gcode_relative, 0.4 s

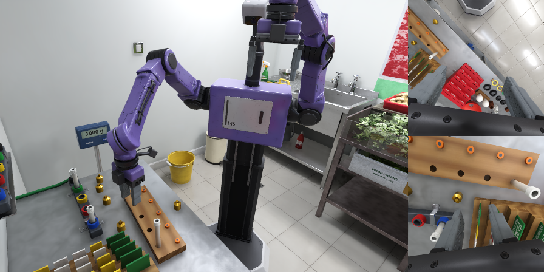R 582 -295 176, 0 0 -100, 34 94 0, 42. L 459 74 581, 0 0 -100, 0 100 0, 94. Base. Camera 1106 76 704, -87 -23 -44, -28 96 4

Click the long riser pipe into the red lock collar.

T1 G91 G1 X24.1 Y76.8 Z-4.9
